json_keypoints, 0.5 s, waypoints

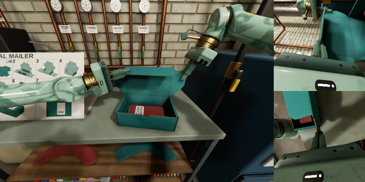R 671 -159 1023, 0 39 -92, 100 1 0, 2. L 636 78 1051, 53 -83 14, 25 0 -97, 2. Base. Head 5 28. Camera 279 8 1156, 88 8 -47, 9 -100 0
{"right": {"points": [671.6, -205.7, 1133.5, 660.3, -158.7, 1023.1, 682.5, -158.5, 1023.1]}, "left": {"points": [571.6, 178.6, 1034.4, 638.3, 78.4, 1040.6, 632.8, 78.5, 1061.8]}, "base": [0.0, 0.0, 0.000], "head": [0.086, 0.489]}

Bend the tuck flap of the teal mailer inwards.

{"right": {"points": [671.0, -207.1, 1133.5, 661.2, -158.6, 1023.8, 681.2, -158.4, 1023.9]}, "left": {"points": [569.3, 177.5, 1056.4, 635.8, 77.4, 1048.3, 635.0, 77.3, 1068.7]}, "base": [0.0, -0.5, 0.001], "head": [0.081, 0.494]}
